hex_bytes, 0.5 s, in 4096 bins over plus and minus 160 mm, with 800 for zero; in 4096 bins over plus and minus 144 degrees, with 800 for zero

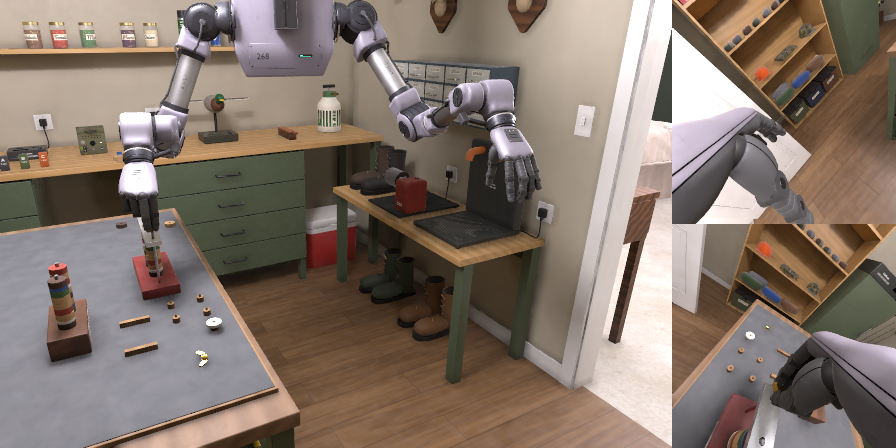R -410 396 1028, 0 100 0, 30 0 -95, 5, tips 15 34 125, 21 53 125, 5 55 126, -12 43 56, -28 40 51. L 380 330 1083, 0 100 0, -21 0 98, 96, tips 15 12 123, 26 -105 124, 5 -106 125, -16 -106 122, -40 -102 103. Base. Camera 584, 0 36 93, 100 0 0

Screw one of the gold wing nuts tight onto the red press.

80180583D800800800FFF80D7FC801800800800800800800800800800800800800800800800800800800000800800800800800800800800800800800800800800800800800800
